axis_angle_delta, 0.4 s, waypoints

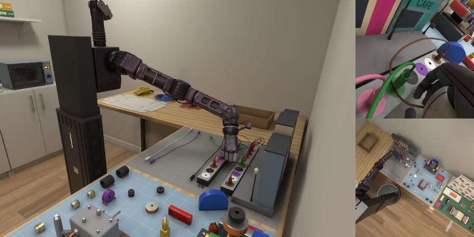R 125 -758 24, 3 -8 -100, -90 -44 0, 7, tips 15 25 91, 15 54 92, 6 36 62, -8 33 55, -18 33 50. Base. Camera -612 -1045 490, 74 58 -35, 63 -78 3

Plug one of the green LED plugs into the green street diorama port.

position: 0.0 0.0 0.0; rotation: 0.34 -0.07 0.94 0.1; gripper: 0.0; thumb: 0.0 0.5 -0.1; index: 0.1 -0.6 0.0; middle: 0.0 0.0 0.0; little: 0.0 0.0 0.0
base: 0.0 0.0 0.0
